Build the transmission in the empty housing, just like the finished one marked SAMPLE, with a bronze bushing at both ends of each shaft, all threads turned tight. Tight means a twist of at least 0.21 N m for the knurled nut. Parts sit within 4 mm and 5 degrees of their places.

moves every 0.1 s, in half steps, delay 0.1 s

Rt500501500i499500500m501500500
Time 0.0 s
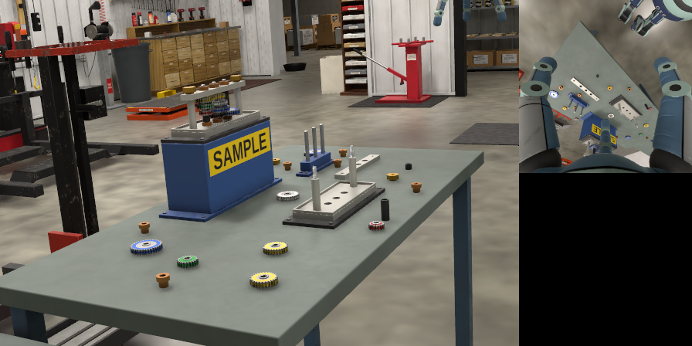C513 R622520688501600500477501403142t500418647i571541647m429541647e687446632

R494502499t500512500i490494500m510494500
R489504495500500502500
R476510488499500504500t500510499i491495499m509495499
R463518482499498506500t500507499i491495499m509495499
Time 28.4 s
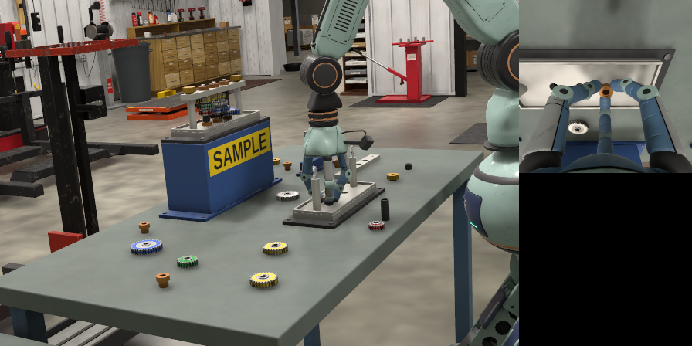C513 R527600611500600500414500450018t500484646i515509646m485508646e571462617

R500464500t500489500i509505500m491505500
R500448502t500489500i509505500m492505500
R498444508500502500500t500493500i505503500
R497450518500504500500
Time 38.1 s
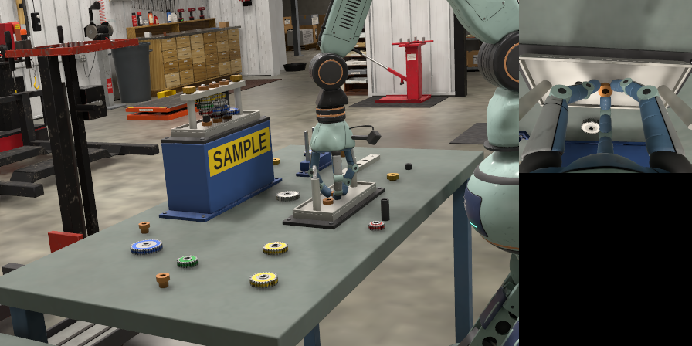C513 R532599620501600500416500446020t500482646i516509646m485509646e574460621

R501442511t500490500i509505500m491505500
R504424532t500494500
R507416560i503501500
R511424585500500500500m499500501
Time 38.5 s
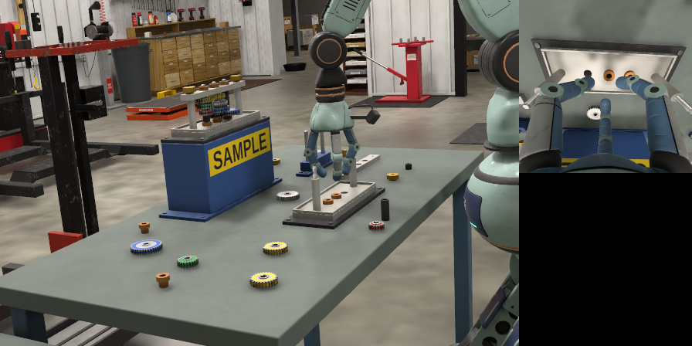C513 R533585625500600500416500446039t500472646i524514646m476514646e588453623

R513438604500502500500t500500501
R514454615
R516468622
R517482628502502499500
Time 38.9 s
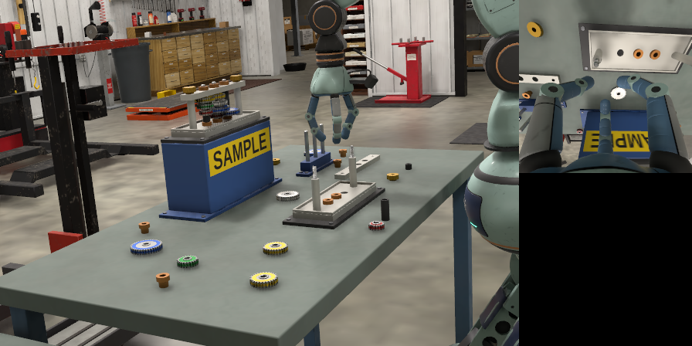C513 R536572647500600499416499446040t500472647i524514646m476514647e595451627

R517494626
R517500628502502500500
R517508628
R518516631504502499500
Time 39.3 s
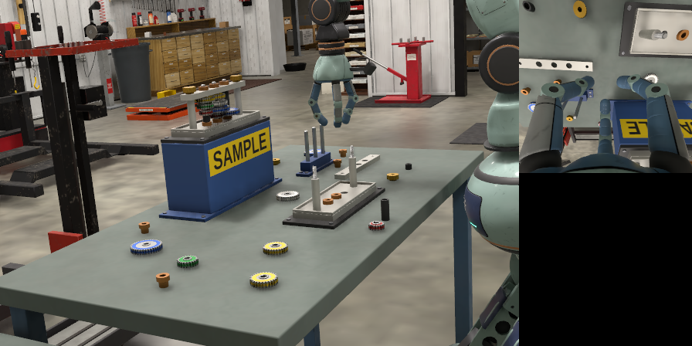C513 R540571674499600499415499447040t500472647i524514646m476514647e592453636

R519522629
R517526626502502499500
R518532624
R518538624502502500500
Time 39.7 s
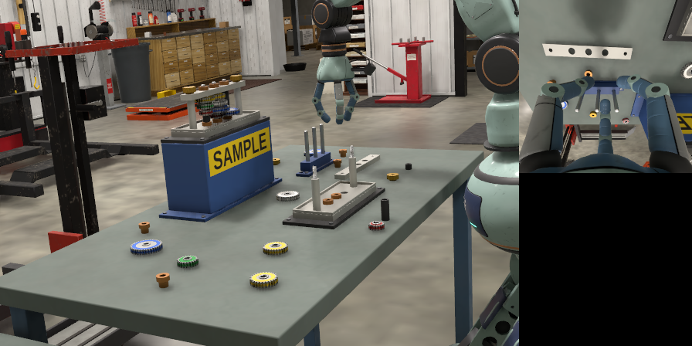C513 R544575701500600499414500449040t500472647i524514646m476514647e586460652

R516544622
R516548614
R515550603504502499500
R512548582
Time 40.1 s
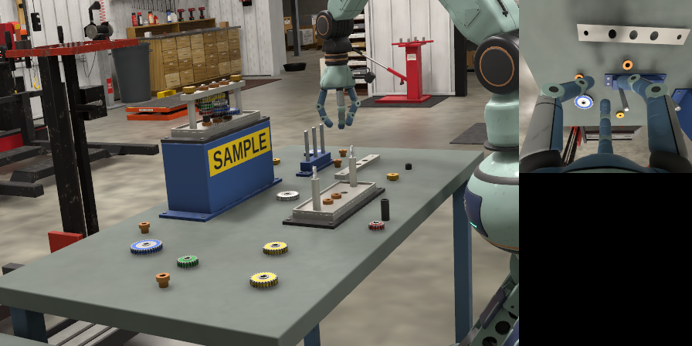C513 R547584727500600499414499449040t500472647i524514646m476514647e582472669

R509544562
R505534538
R503524519
R500512506
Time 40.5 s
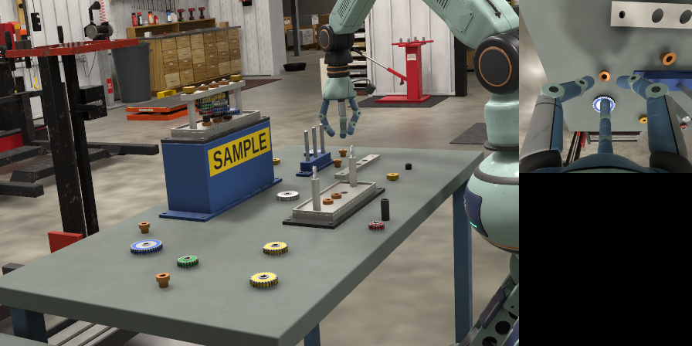C513 R549592738501600500414500450040t500472647i524514646m476514647e581479676

R500504502
hold
hold
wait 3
R500522498t500506500i496498501m505497500
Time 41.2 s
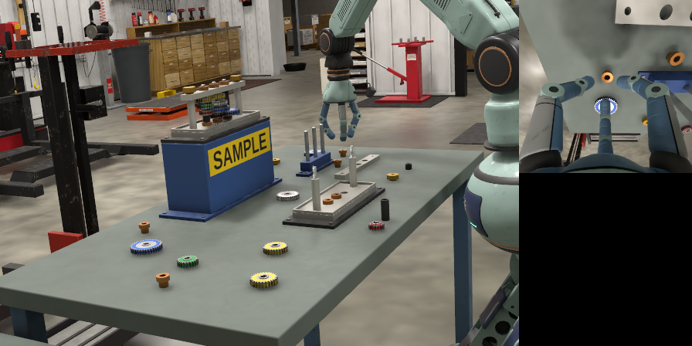C513 R549593739500600500414501450040t500472647i524514646m476514647e581479677

R501542494
R501544494t500506500i496498500m505497500
R501534496t500506500i495497500m505497500
R500524498t500506500i495497500m505497500
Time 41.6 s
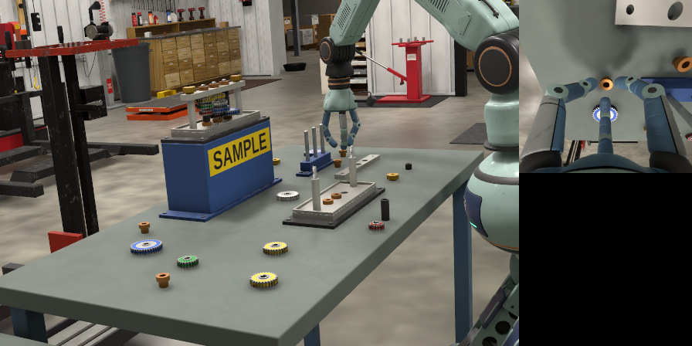C513 R549600738500600500414501450029t500479647i521512647m481511647e579483679

R500512500t500506500i495497500m505497500
R500506500t500506500i494497500m506497500
Rt500501499i494497499m502500499
Rt500505497i493496496m507496496
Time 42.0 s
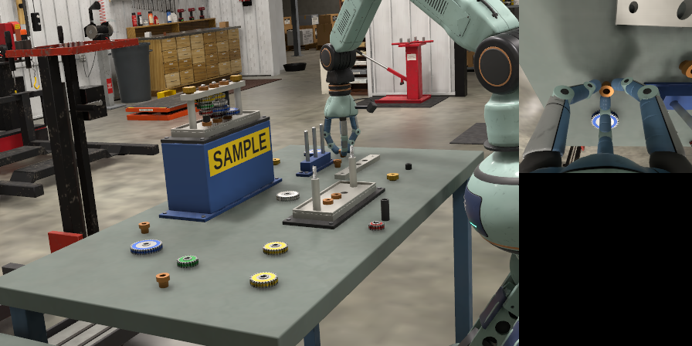C513 R549603738500600500414501450018t500485648i516509648m485508648e579483680

Rt500510494i488493492m513493492
Rt500514493i484490490m518490489
Ri484491491m517490490
hold
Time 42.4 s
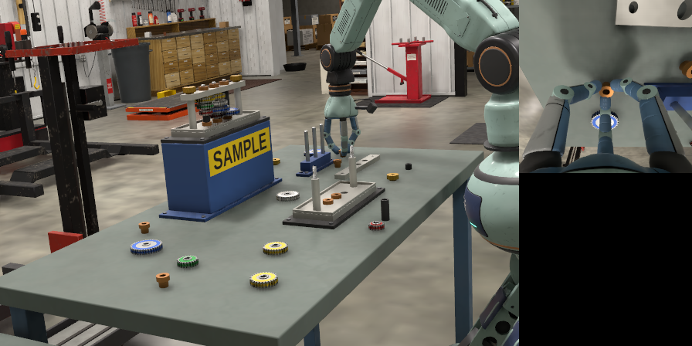C513 R549603738500600500414501450016t500485646i515508646m486508646e579483680

R500498500
R498490500
R499480498
R498464485
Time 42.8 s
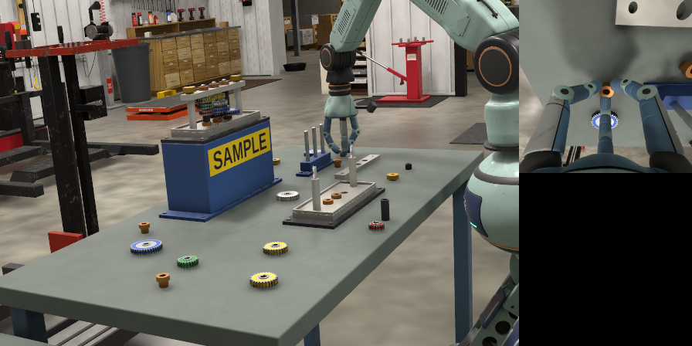C513 R549602738500600500414501450016t500485646i515508646m486508646e579482679

R498450468
R494442445
R491440423
R489442406
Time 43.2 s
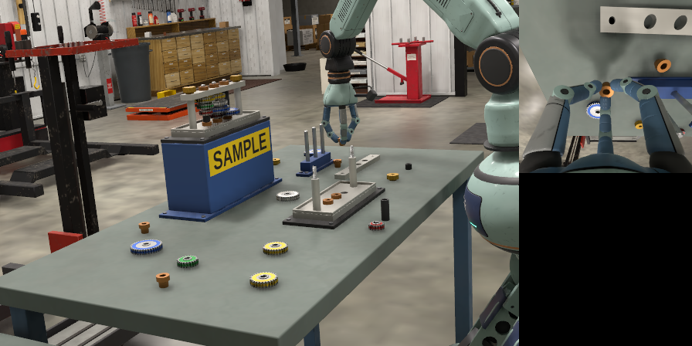C513 R548591728500600501414501450016t500485646i515508646m486508646e581471668

R489444396498500500500
R489448388
R489454384
R487460383
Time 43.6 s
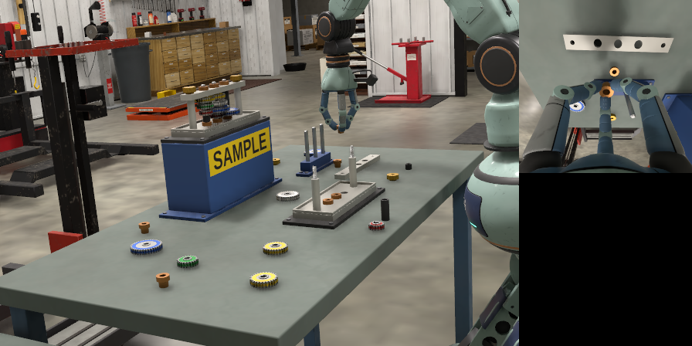C513 R546579705500600501414501450016t500486646i515508646m486508646e586459650

R487464383
R487470381
R486472377
R488478379
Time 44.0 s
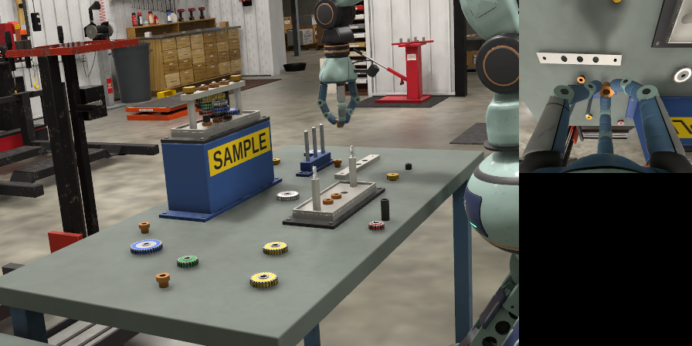C513 R543572680500600501414501450016t500486646i515508646m486508646e593452635

R488486377
R488496377
R486504377
R486520385
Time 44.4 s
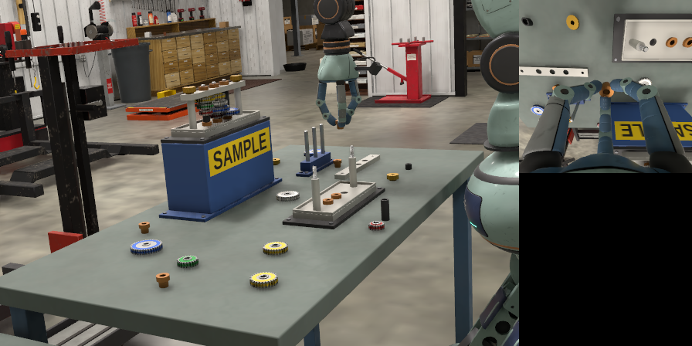C513 R540570653500600502414501450016t500486646i515508646m486508646e599449626

R488540394
R489560413
R493574438
R495574462
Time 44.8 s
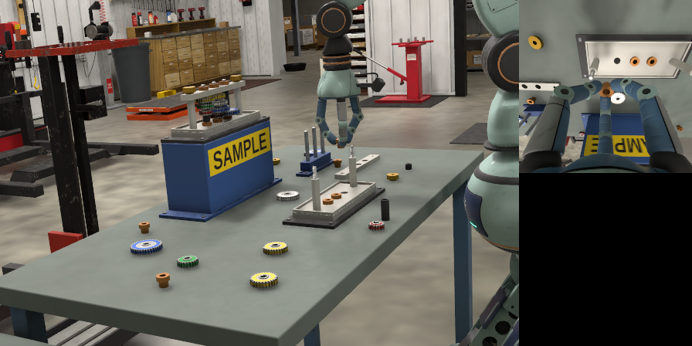C513 R538579633500600501414501450016t500486646i515508646m486508646e591452624

R499566479m515489491
R498546491
R499528498
hold
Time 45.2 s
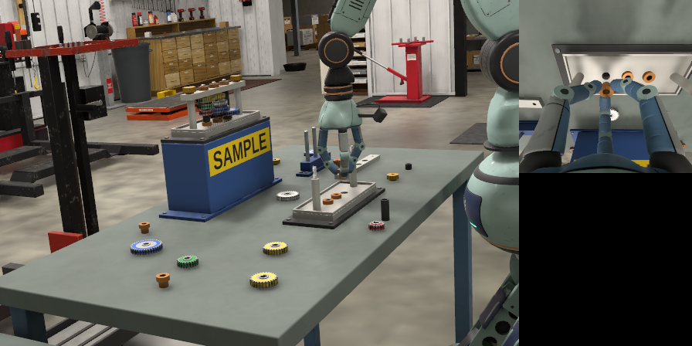C513 R537592629500600501414501450016t500485646i515508646m485507646e582456624

R502504500
hold
R500500500
hold
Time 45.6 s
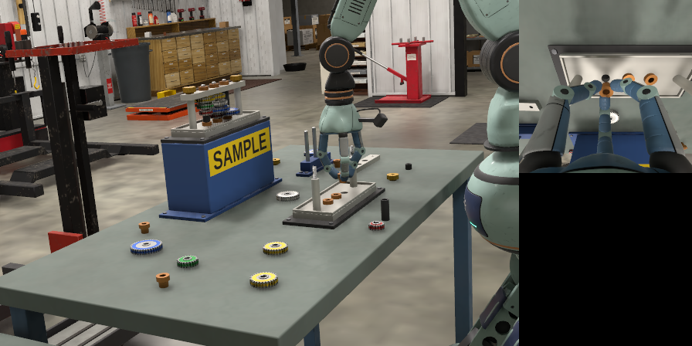C513 R537593629500600500414500450016t500485646i515508646m485507646e582456624

hold
Rm516491491
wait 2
R502508500
R504514501
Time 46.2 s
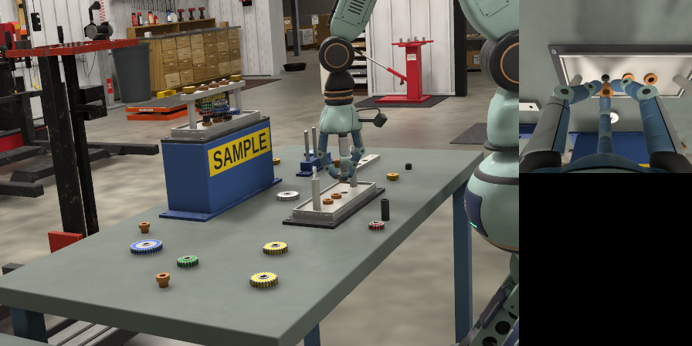C513 R537593629500600500414500450016t500486646i515508646m486508646e581456624

R502520500
R500522500
R500520500
R500518500
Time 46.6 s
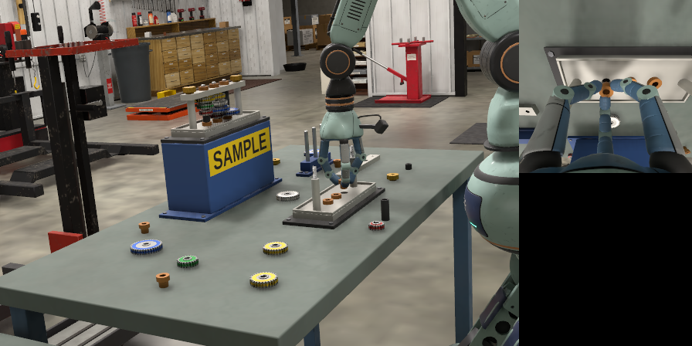C513 R538597629500600500414500450016t500485646i515508646m486508646e577458625

R500514500
R500512500
R500508500
hold
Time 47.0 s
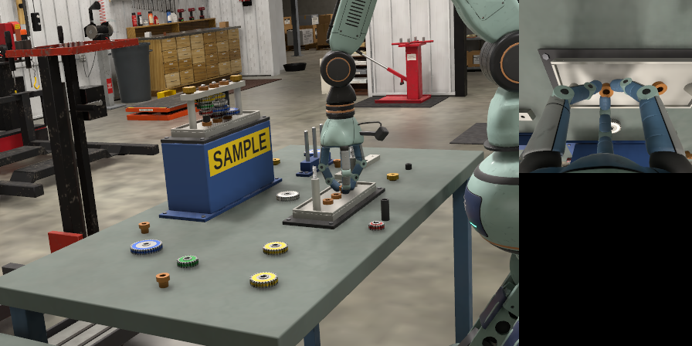C513 R538600629500600500414500450016t500486646i515508646m486507646e575460625

hold
R500500500t500506497i492495496m508495496
R500498500t500499500i499500500m501500500
R500492500t500498500i502501500m498501500
R500480500t500496500i503502500m497502500
R500460500t500494500i505503500m495503500
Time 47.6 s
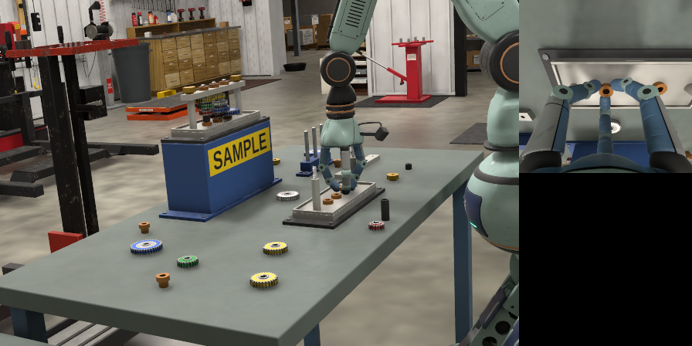C513 R538599629500600500414500450020t500483646i516509647m484509647e577459625

R500440500t500494500i505503500
R499424506i502502500
R496416517m499501500
R490416547498502500500
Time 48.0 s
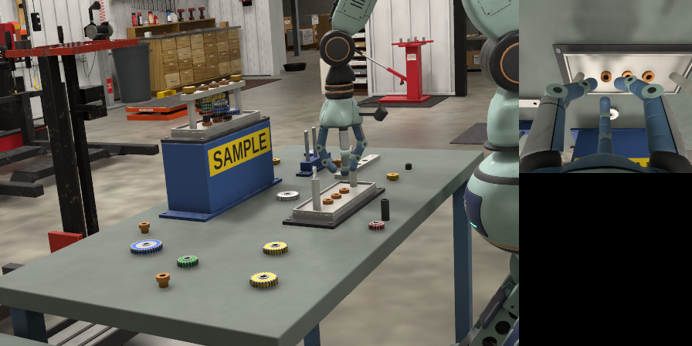C513 R538585630500600500414500450031t500477646i521512647m480511647e591452624

R483424574498504500500
R477440597500504500500
R475454613502504499500
R473466621502506499500
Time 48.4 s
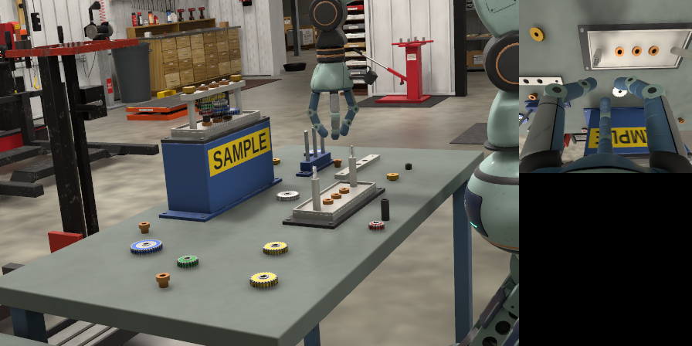C513 R534570647499600499412499452031t500477646i520512647m480511647e596451627

R473478623502506499500
R472490625502506500500
R472500625502506500500
R474510619502506500500
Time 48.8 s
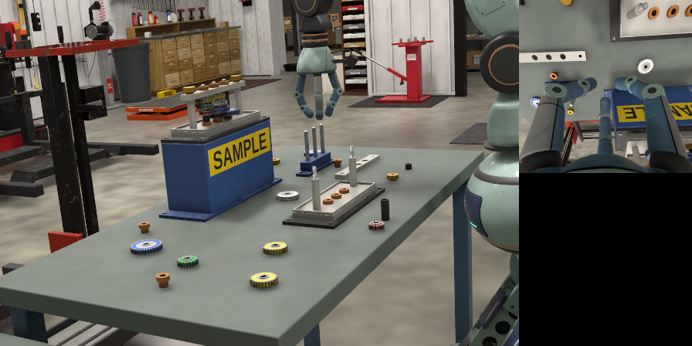C513 R528565673500600499410499456031t500477646i520512647m480511647e587455637

R476520609502506500500
R482528588
R488534565502502500500
R492530539
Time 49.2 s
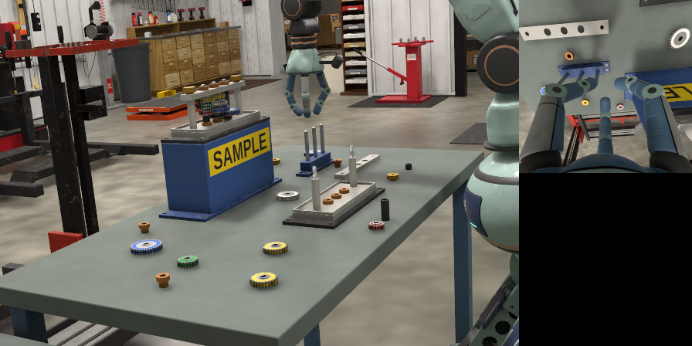C513 R524569694500600499409499459031t500477646i520512647m480511647e579462648

R495524519
R499512506
R500504502
hold
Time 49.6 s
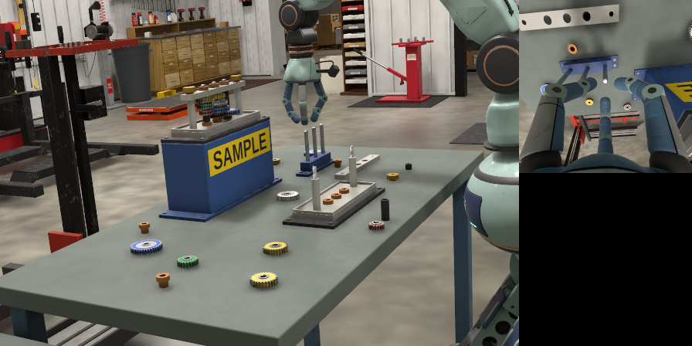C513 R523573698500600500409500459031t500477646i520512647m480511647e578464650

hold
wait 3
R500522500t500505500i496497500m505498500
R500542498
R500544498i496497500m505498500
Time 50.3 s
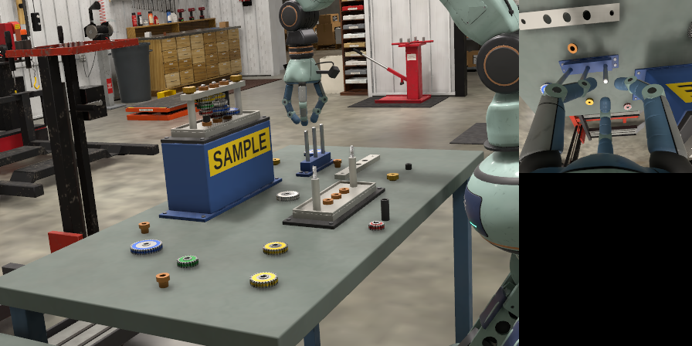C513 R523576698500600500409500459027t500479646i519511647m482511647e576466651

R500532500t500505500i496497500m505497500
R502522500i496498500m505497500
R500514500t500505500i496498500m505497500
R500506500t500505500i495498500m505497500
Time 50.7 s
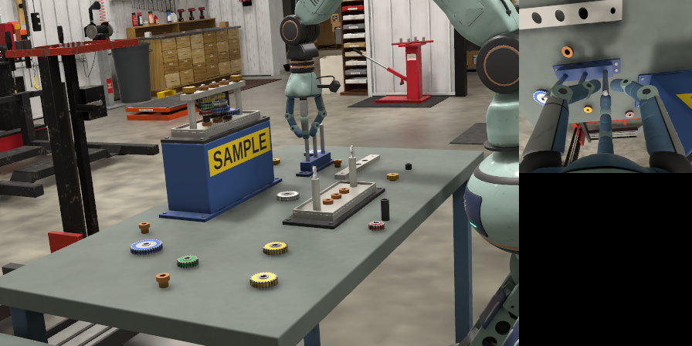C513 R523583698500600500409500459015t500485646i514508647m487508647e574468653

Rt500505500i495497500m505497500
Rt500505500i495497500m505497500
Rt500501500i498499499m502498499
Rt500505497i492495495m508495495
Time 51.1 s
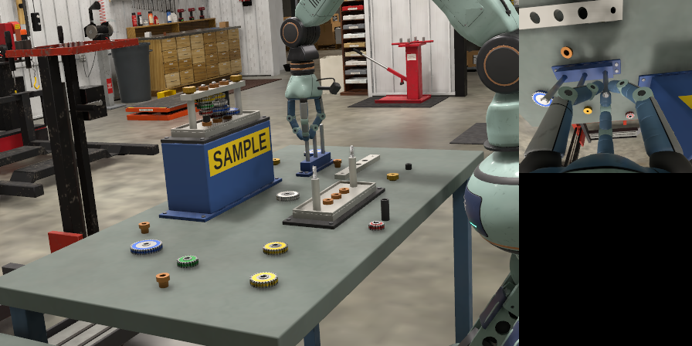C513 R523583698500600500409500459007t500489647i511506648m491506648e574467653

Rt500510494i486492491m514492490
Rt500513492i484491489m517490488
Rm516491489
hold
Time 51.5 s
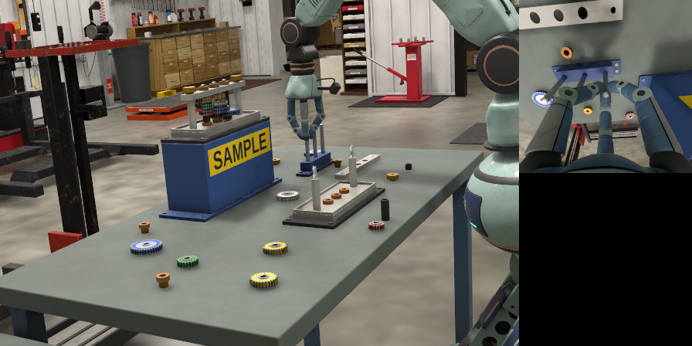C513 R523583698500600500409500459004t500490646i510506646m492505646e574468653

R500498500
R500490500t500511494m515491490
R500480500
R500464500
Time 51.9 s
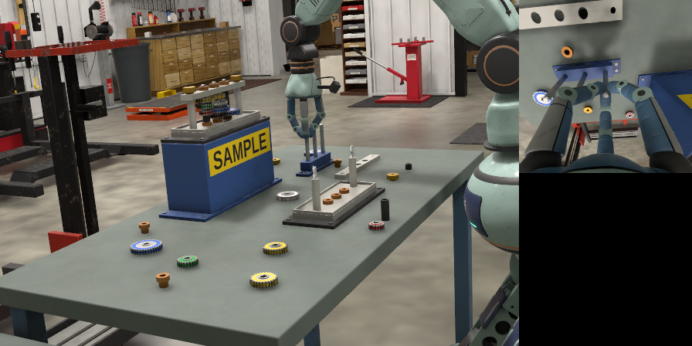C513 R523581698499600500409499459004t500490646i510505646m492505646e575467652

R501452496
R501452480
R502462461
R502474435500498498500
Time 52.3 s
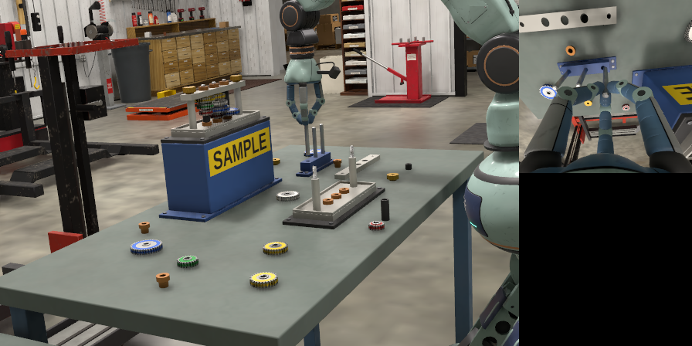C513 R523572694499600500409499459004t500490646i510505646m492504646e579462647

R504484412
R504492394498498500500
R507498384498496500500
R506500380500494500500
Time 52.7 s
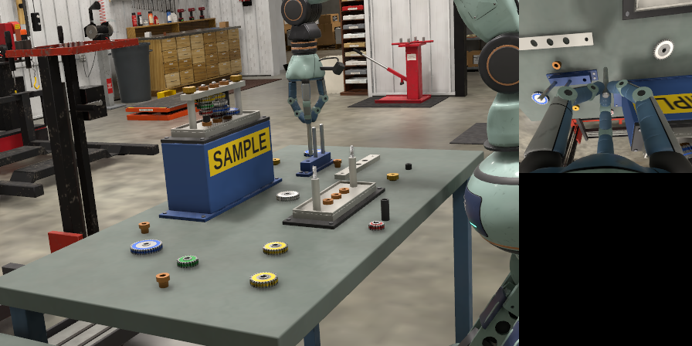C513 R524570672500600500410500457004t500490646i510505646m492504646e584456636

R506502380498494500500
R506504378498496500500
R506506380498496500500
R506506380498494500500
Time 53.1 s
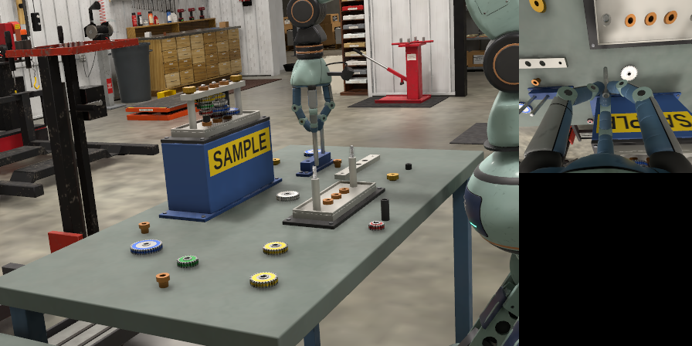C513 R525570646500600501411500454004t500490646i510505646m492504646e590453627

R506506382
R504508387498496500500
R504506396
R504506412496498499500
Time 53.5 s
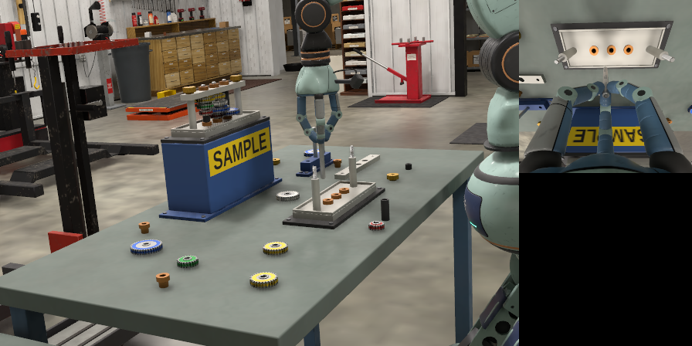C513 R526572622500600501413501451004t500490646i510505646m492504646e591452621

R503504431496498499500
R503504457
R501502473
hold
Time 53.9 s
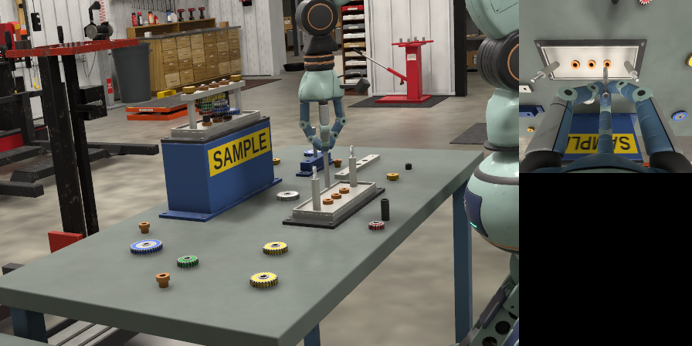C513 R527573611500600500413500450004t500490646i510505646m492504646e590452619

R499500496
hold
hold
hold
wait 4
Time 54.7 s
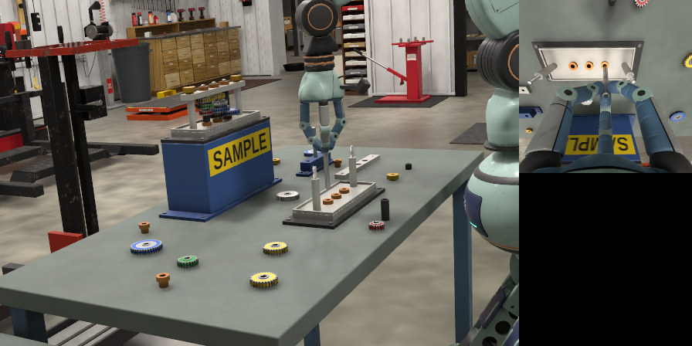C513 R527573610500600500413500450004t500490646i510505646m492504646e590452619

R500506502
R497514503
R497520503
R500522502
R500520502
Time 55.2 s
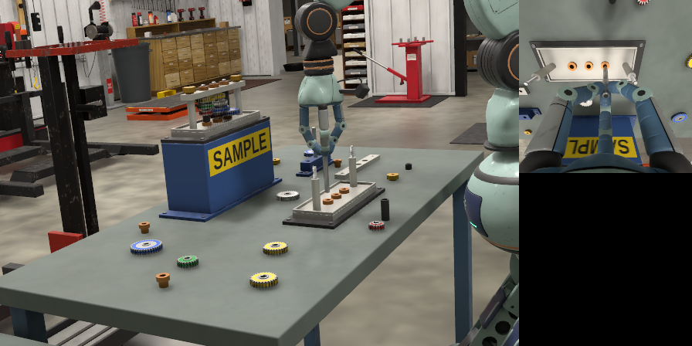C513 R526576611501600500413500450004t500490646i510505646m492504646e587453619

R500518502
R502520500
R502522499
R502522499
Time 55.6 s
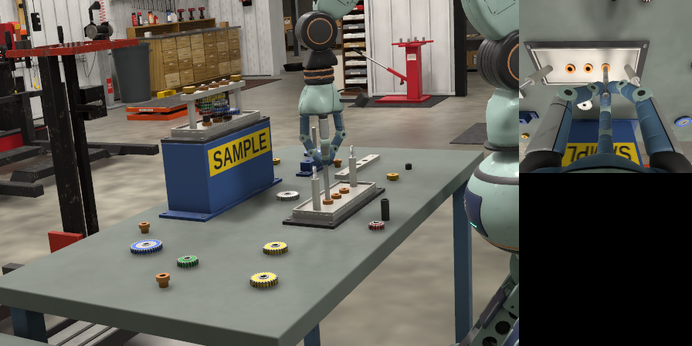C513 R527581611501600500413500450004t500490646i510505646m492504646e584455618

R500518500
R500510500
hold
hold
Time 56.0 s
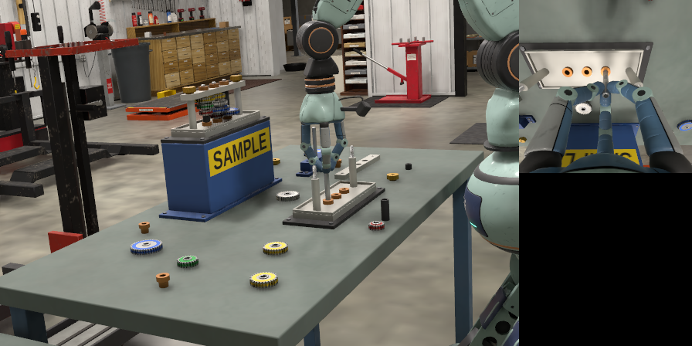C513 R527584611501600500413500450004t500490646i510505646m492504646e583456618

Rt500506497i492495496m508496496
R500496500t500501500i499500500m501500500
R500488500t500498500i502501500m498501500
R500480500t500496500i503502500m497502500
